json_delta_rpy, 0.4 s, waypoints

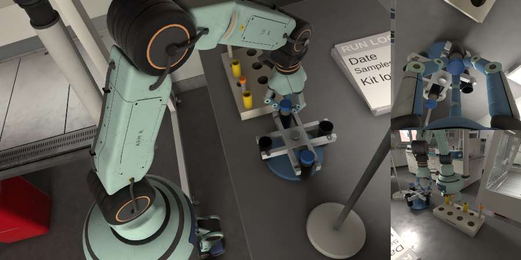R 414 219 157, 0 0 -100, 100 -1 0, 29, tips 0 -23 146, 20 11 146, -20 11 146. Base. Camera 242 -296 874, -11 57 -82, 97 -13 -22

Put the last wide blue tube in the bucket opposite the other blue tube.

{"arm": {"position": {"x": 0.0, "y": 0.0, "z": -3.0}, "rotation": {"roll": 0.0, "pitch": -0.1, "yaw": 0.0}, "grip": 0.10, "thumb": {"thumb_x": 0.0, "thumb_y": 4.0, "thumb_z": -2.0}, "index": {"index_x": -4.0, "index_y": -3.0, "index_z": -2.0}, "middle": {"middle_x": 5.0, "middle_y": -3.0, "middle_z": -2.0}}}
